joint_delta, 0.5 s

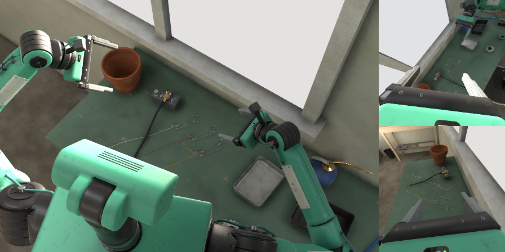R joints 16 40 -18 124 -112 68 -26, 529 -156 258, 40 70 -59, 90 -43 9, 96. L joints 56 54 -25 126 92 -83 147, 513 195 484, 37 -64 -68, -90 -7 -42, 110. Torso joints 802. Base. Camera -120 -200 1409, 47 13 -87, 21 -98 -4

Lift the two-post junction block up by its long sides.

R527370396372384457493497 L499500500500500501500500 B500500500
